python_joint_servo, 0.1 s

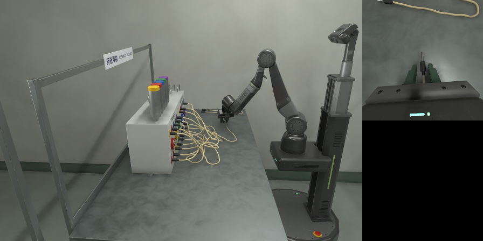R joints 13 33 111 -62 37 117, 480 -251 16, 11 -57 -82, -98 -20 0, 30. Torso joints 340. Base. Camera 566 1484 686, 12 -93 -36, -99 -11 -5
arm.servo_j([0.230, 0.584, 1.932, -1.075, 0.641, 2.037])
arm.gripper.move(0.030)
torso.move(0.340)
base.move(0.000, 0.000, 0.000)

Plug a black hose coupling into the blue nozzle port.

arm.servo_j([0.231, 0.585, 1.932, -1.077, 0.640, 2.039])
arm.gripper.move(0.000)
base.move(0.000, 0.000, -0.001)
